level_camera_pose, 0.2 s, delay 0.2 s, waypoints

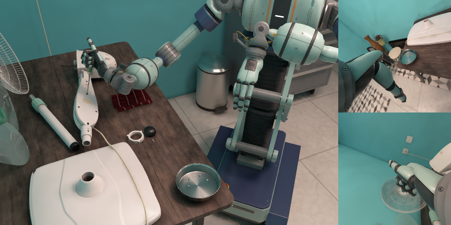R -361 706 1194, -89 -38 -24, -21 -10 97, 0, tips 68 94 80, 22 39 60, 5 38 58, -12 34 51. L 241 729 960, 0 100 0, 37 0 93, 96, tips 15 12 123, 21 -106 124, 4 -106 125, -13 -107 122. Camera 982, 0 64 77, 100 0 0
R410676549411462476479490597000t500500500i500500500m500500500r500500500 L560682490500600500537500593096t500500500i500500500m500500500r500500500

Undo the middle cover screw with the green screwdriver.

R414679541432466435439477576000t495503500i500505497m500506495r499505495
